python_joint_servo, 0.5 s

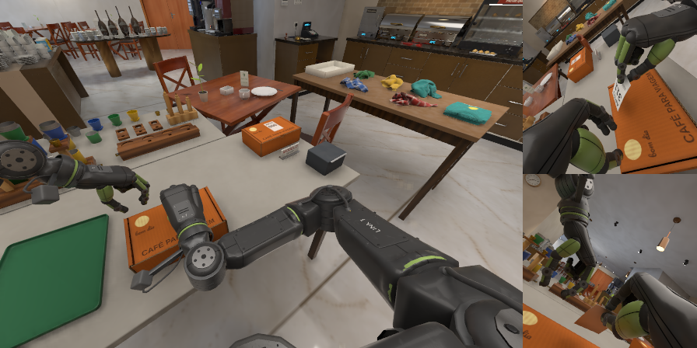R joints 64 10 -94 115 152 90 -93, 473 107 963, 78 22 -58, 56 15 81, 0, tips 15 42 123, 17 53 125, 6 45 63, -10 43 55, -22 42 51. L joints 87 58 -82 96 105 -61 -27, 503 216 943, -1 -1 -100, -48 88 0, 29, tips 15 -25 124, 24 -69 125, 6 -69 125, -10 -40 66, -21 -39 60. Torso joints 364. Base. Head -16 42. Camera 103 -21 1340, 71 -20 -67, -27 -96 0
right.servo_j([1.122, 0.175, -1.636, 2.013, 2.656, 1.566, -1.629])
right.gripper.move(0.000)
right.move_thumb(0.015, 0.042, 0.123)
right.move_index(0.017, 0.053, 0.125)
right.move_middle(0.006, 0.045, 0.063)
right.move_ring(-0.010, 0.043, 0.055)
right.move_little(-0.022, 0.042, 0.051)
left.servo_j([1.511, 1.017, -1.433, 1.684, 1.831, -1.071, -0.464])
left.gripper.move(0.029)
left.move_thumb(0.015, -0.025, 0.124)
left.move_index(0.024, -0.069, 0.125)
left.move_middle(0.006, -0.069, 0.125)
left.move_ring(-0.010, -0.040, 0.066)
left.move_little(-0.021, -0.039, 0.060)
torso.move(0.364)
base.move(0.000, 0.000, 0.000)
head.move(-0.276, 0.734)

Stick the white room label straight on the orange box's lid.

right.servo_j([0.987, 0.148, -1.609, 1.903, 2.541, 1.521, -1.549])
right.move_thumb(0.016, 0.049, 0.121)
right.move_index(0.018, 0.044, 0.122)
right.move_little(-0.021, 0.041, 0.051)
left.servo_j([1.500, 0.929, -1.451, 1.653, 1.783, -1.033, -0.407])
left.gripper.move(0.028)
left.move_middle(0.006, -0.069, 0.126)
left.move_ring(-0.011, -0.040, 0.066)
head.move(-0.275, 0.734)
